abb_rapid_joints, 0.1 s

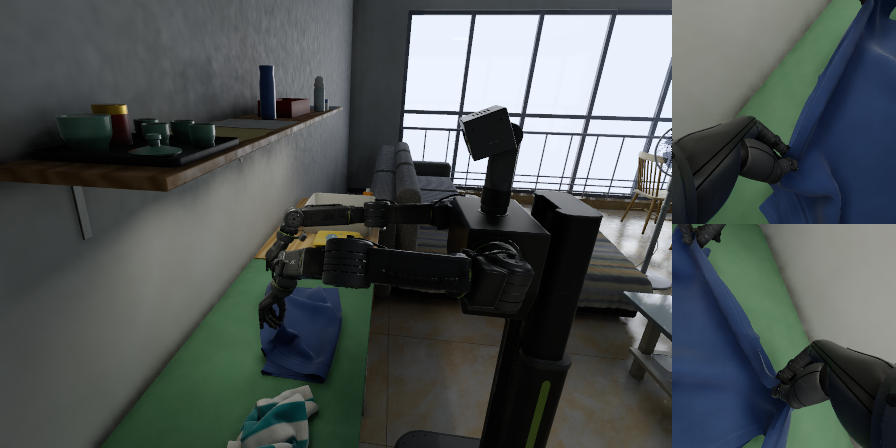R joints 75 30 -71 53 81 -66 -20, 667 -221 878, -16 -12 -98, 77 60 -20, 0, tips 14 34 104, 19 44 106, 3 39 106, -11 38 102, -23 73 92. L joints 100 16 -122 78 85 -50 60, 592 43 863, -25 3 -97, -96 14 26, 0, tips 17 -35 104, 20 -46 107, 4 -33 102, -11 -38 102, -24 -73 92. Torso joints 685. Base. Camera 306 910 1500, 14 -93 -35, -99 -15 2
T_ROB_R: MoveAbsJ [74.5,30.3,-71.1,52.5,81.4,-66.2,-19.5], vmax, fine, tool0;
T_ROB_R: g_MoveTo 0.0;
T_ROB_R: Set_thumb [13.5,34.1,104.2];
T_ROB_R: Set_index [18.7,44.1,106.1];
T_ROB_R: Set_middle [2.9,38.6,105.7];
T_ROB_R: Set_ring [-10.5,37.7,102.3];
T_ROB_R: Set_little [-23.0,73.2,92.3];
T_ROB_L: MoveAbsJ [99.8,15.5,-122.0,78.2,85.4,-50.2,59.7], vmax, fine, tool0;
T_ROB_L: g_MoveTo 0.0;
T_ROB_L: Set_thumb [16.7,-35.4,103.7];
T_ROB_L: Set_index [19.7,-46.2,106.7];
T_ROB_L: Set_middle [4.1,-32.5,102.3];
T_ROB_L: Set_ring [-10.5,-38.2,102.1];
T_ROB_L: Set_little [-23.5,-73.1,92.4];
Set_torso [685.3];
Set_base [0.0,0.0,0.0];

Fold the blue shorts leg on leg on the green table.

T_ROB_R: MoveAbsJ [74.2,34.6,-71.0,60.8,80.3,-66.2,-14.5], vmax, fine, tool0;
T_ROB_R: Set_thumb [20.0,74.7,74.3];
T_ROB_R: Set_index [13.9,16.4,89.8];
T_ROB_R: Set_middle [5.4,25.2,96.7];
T_ROB_R: Set_little [-22.5,73.3,92.2];
T_ROB_L: MoveAbsJ [102.1,17.2,-122.6,83.5,82.7,-50.4,63.8], vmax, fine, tool0;
T_ROB_L: g_MoveTo 0.4;
T_ROB_L: Set_thumb [20.0,-74.9,74.6];
T_ROB_L: Set_index [13.1,-14.6,88.3];
T_ROB_L: Set_middle [4.7,-26.3,97.8];
T_ROB_L: Set_ring [-10.6,-38.9,102.2];
T_ROB_L: Set_little [-23.5,-72.8,92.8];
Set_base [0.1,0.0,0.0];
